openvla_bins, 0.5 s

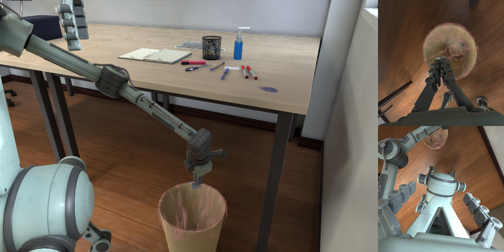R -240 -180 580, 1 88 47, 21 46 -86, 116. L 34 194 949, 2 61 79, 47 69 -55, 2. Camera 1062, -1 -88 -47

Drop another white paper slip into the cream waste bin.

128 128 128 128 128 128 255 106 173 164 130 132 126 12
